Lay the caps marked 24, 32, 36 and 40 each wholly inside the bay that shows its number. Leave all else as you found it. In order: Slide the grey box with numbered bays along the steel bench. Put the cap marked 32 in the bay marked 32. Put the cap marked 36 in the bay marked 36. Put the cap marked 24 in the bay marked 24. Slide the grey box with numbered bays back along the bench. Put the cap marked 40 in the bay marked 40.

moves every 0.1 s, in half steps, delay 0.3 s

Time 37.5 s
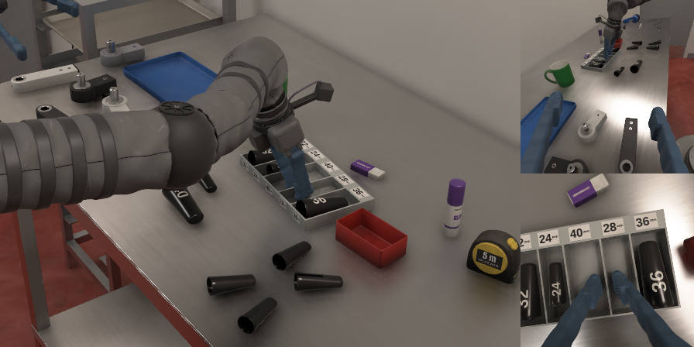C532 R519700557530594516547500412016e477625468 L407657623581537454443529423124e292651600

R500476500
R498450499500500500540
R492428498500506500540
R481426494502514501540
R471444493504526501540
R461466490506538500531
R455484489506546500500e501496498
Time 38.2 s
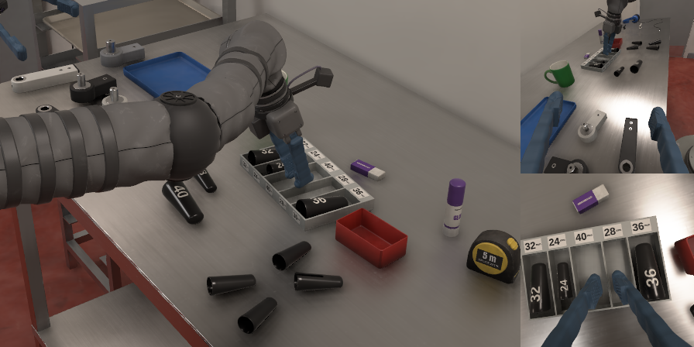C532 R518691557531594516544500410027e478620466 L407657623581537454443529423124e292651600

R452494486506548500500
R450496487506550502500
R448498486506550502500
R448498486508550502500
R446498486508550502500e495482511
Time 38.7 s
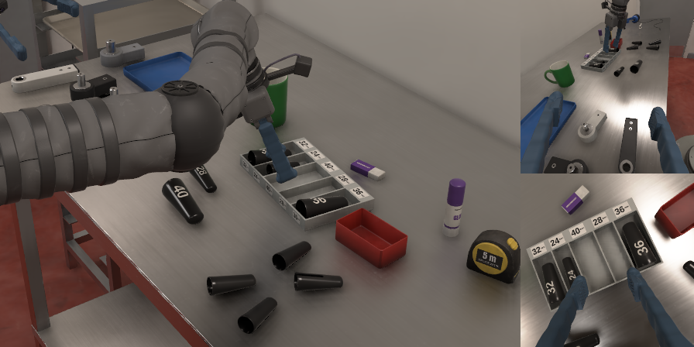C532 R509686554535593510515505401058e479618465 L407657623581537454443529423124e292651600

R446498484506550500500e494480513
R446498486506550502500e493482517
R446498486506548502500e491486516
R448498486506550502500e490480518
R446498486506550502500e490482518
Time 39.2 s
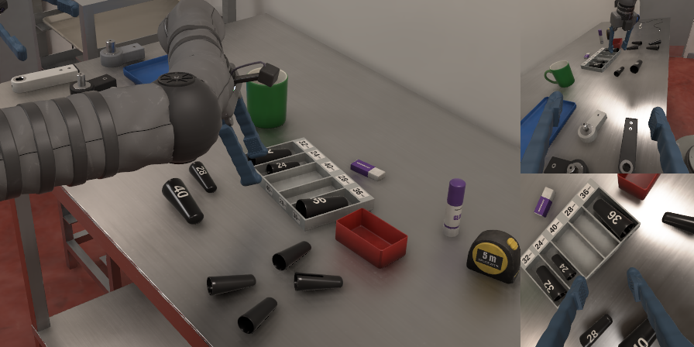C532 R497685552536593502479511403058e478615467 L407657623581537454443529423124e292651600

R448496486506550500500
R446498486506550500500
R448498484506550502500
R446498486508550502500e491492516
R448498486508548502500e491488516
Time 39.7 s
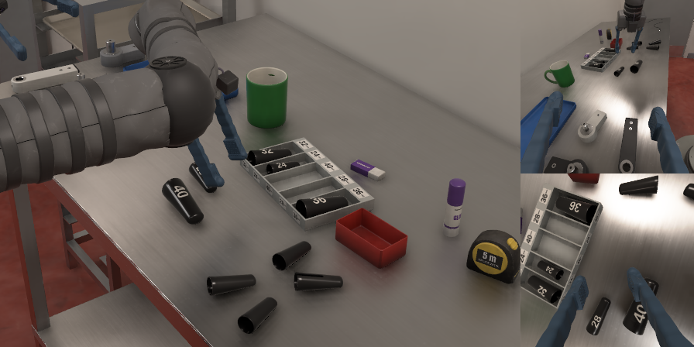C532 R486685549536593494446515417058e476612471 L407657623581537454443529423124e292651600

R452500488506548502500
R458504487506548502500
R464514489504536501500
R469522493504522501500
R480520496502510501500
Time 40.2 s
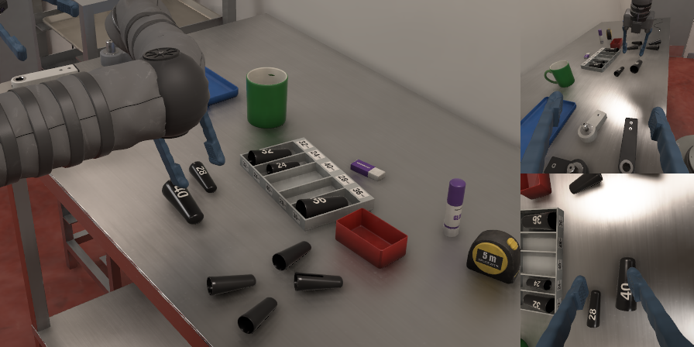C532 R476685546531594487420518443058e474612474 L407657623581537454443529423124e292651600

hold
hold
hold
hold
R498520499500502500500
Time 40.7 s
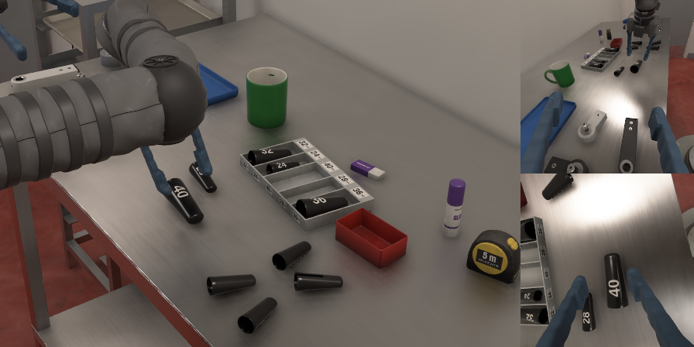C532 R472688545530594485415519451058e474614474 L407657623581537454443529423124e292651600

R496538499500504500500
R496550499
R498548499
R498540499500502500500
R500530500
R500520500
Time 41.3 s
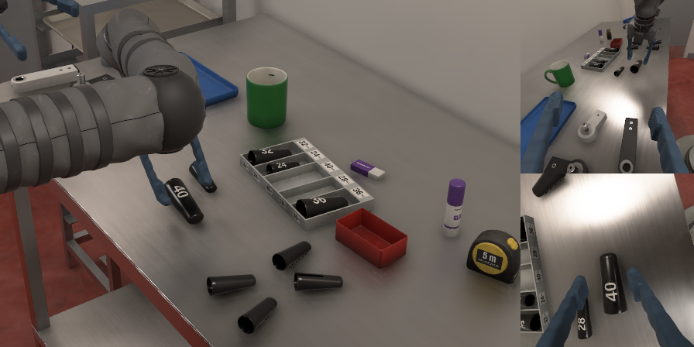C532 R471695545529594485414519453058e473619475 L407657623581537454443529423124e292651600

R500512500
R500508500
hold
hold
R500500500500500500470
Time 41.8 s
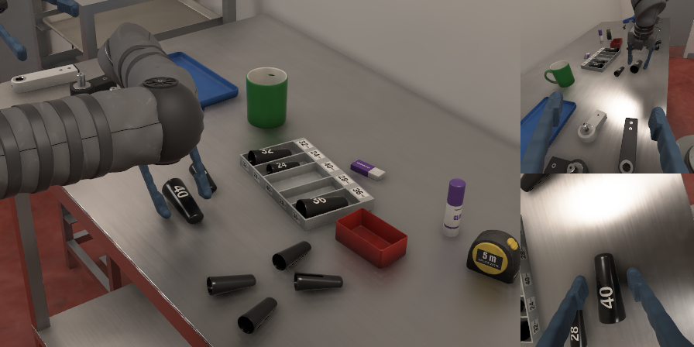C532 R471699545529594485414519453058e472622475 L407657623581537454443529423124e292651600

hold
hold
hold
hold
hold
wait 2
